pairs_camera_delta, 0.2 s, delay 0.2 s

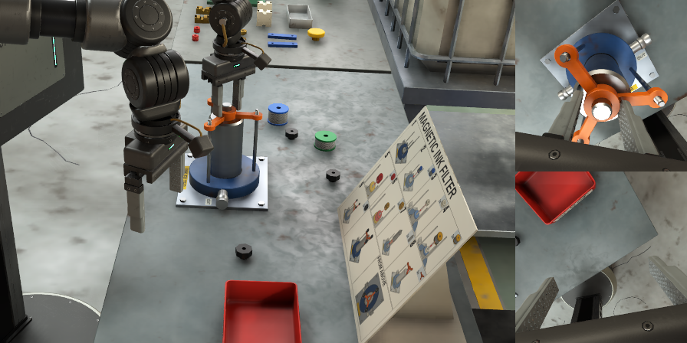R -152 48 1164, -5 85 53, -39 47 -79, 110. L -65 -139 1643, -6 85 53, -74 32 -59, 43. Base. Camera 947, 5 -85 -53

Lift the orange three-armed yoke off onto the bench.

R: position x=+0 y=+0 z=+0 | L: position x=+0 y=-8 z=-6 rotation rx=+0.0 ry=+0.0 rz=+0.1 grip=-13 | base forward=+0 left=+0 turn_left=+0.0
